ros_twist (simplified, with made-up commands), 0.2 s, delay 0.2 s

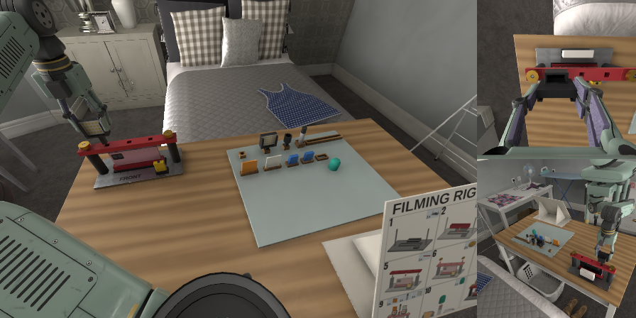R 760 290 208, 0 0 -100, 2 -100 0, 59. Base. Head -12 46. Camera 235 -16 531, 68 -14 -72, -20 -98 0

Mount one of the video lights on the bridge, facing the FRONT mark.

twist: {linear: {x: -0.003, y: 0.000, z: -0.016}, angular: {x: 0.00, y: 0.00, z: 0.00}}
gripper: {position: 0.049}
cmd_vel: {linear: {x: 0.000, y: 0.000}, angular: {z: 0.00}}
head: {pan: 0.00, tilt: 0.00}
